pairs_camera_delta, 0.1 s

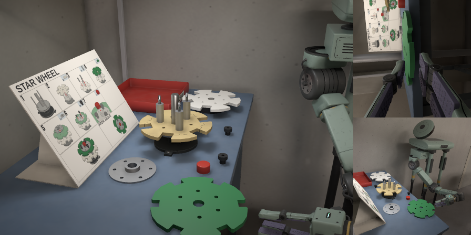R 197 225 757, -84 -3 54, 16 94 30, 24. Base. Camera 1380, -1 -92 -39

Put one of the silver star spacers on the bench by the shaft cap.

position x=-5 y=-30 z=+16 rotation rx=-5.1 ry=+3.6 rz=-8.2 grip=+3
